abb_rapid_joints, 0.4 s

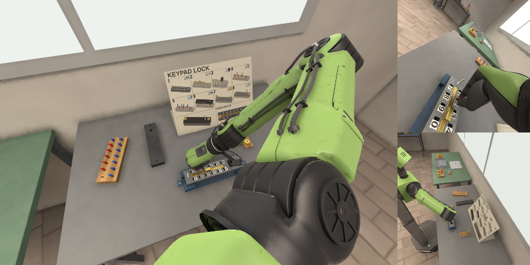R joints -56 101 129 -10 49, 318 -264 62, 13 -5 -99, 52 85 3, 0, tips 16 37 124, 17 51 125, 7 45 64, -10 43 57. Torso joints 764. Base. Head -46 52. Camera 103 -54 663, 43 -45 -78, -72 -70 0
MoveAbsJ [-55.6,101.1,128.8,-10.0,48.5], vmax, fine, tool0;
g_MoveTo 0.0;
Set_thumb [15.7,36.9,124.3];
Set_index [16.8,51.3,125.5];
Set_middle [6.6,44.5,64.2];
Set_ring [-10.0,42.7,56.9];
Set_torso [763.8];
Set_base [0.0,0.0,0.0];
Set_head [-45.8,51.6];

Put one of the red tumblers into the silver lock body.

MoveAbsJ [-55.5,101.2,128.9,-10.0,48.7], vmax, fine, tool0;
Set_thumb [16.6,45.1,122.0];
Set_index [17.0,50.1,123.9];
Set_middle [6.6,44.5,64.1];
Set_ring [-10.0,42.7,56.8];
Set_torso [758.5];
